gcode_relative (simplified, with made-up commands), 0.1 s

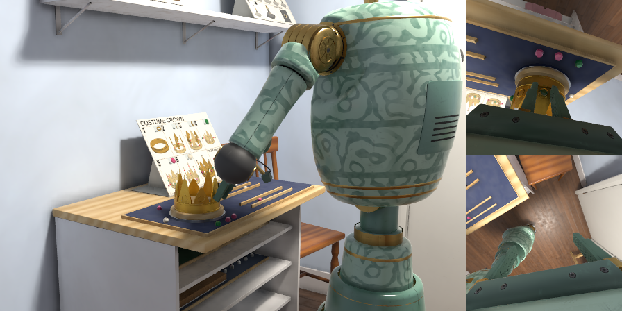R 351 -448 370, 0 0 -100, 0 -100 0, 110. L 384 223 81, 52 16 -84, -30 95 0, 25. Base. Camera -686 1143 438, 73 -66 -17, -67 -74 0

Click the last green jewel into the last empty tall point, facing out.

T2 G91 G1 X-5.4 Y-0.9 Z7.2 A0.7 B0.0 C-1.0 S25.4
